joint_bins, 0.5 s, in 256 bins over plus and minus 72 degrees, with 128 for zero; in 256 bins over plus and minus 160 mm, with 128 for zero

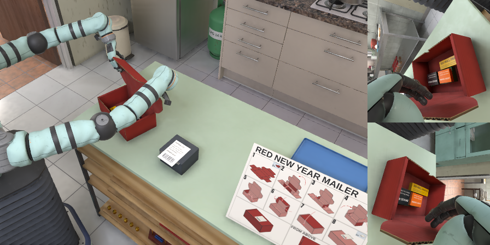R joints 88 36 -51 37 141 -103 -95, 672 -151 190, 50 22 -84, -64 74 -19, 55, tips 12 5 105, 18 73 105, 3 73 105. L joints 88 36 -52 40 139 -100 -92, 670 132 191, 51 -21 -83, 63 75 20, 55, tips 13 -5 104, 17 -73 106, 4 -73 105. Torso joints 234. Base. Camera 129 -1053 1102, 43 56 -71, 80 -60 1

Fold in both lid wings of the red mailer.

113 146 129 169 121 162 144 154 128 131 128 128 123 129 127 125 128 113 144 133 166 118 160 146 153 128 123 129 127 131 128 128 132 128 128 128 128 128
